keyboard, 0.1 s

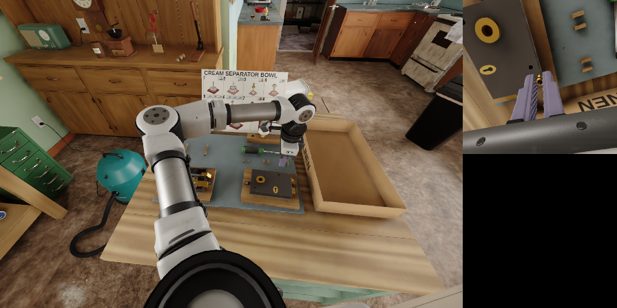R 186 491 426, 0 100 1, 19 -1 98, 9. Base. Camera 612, 0 73 69, 100 0 0

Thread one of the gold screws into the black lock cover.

> f10 s2 x9
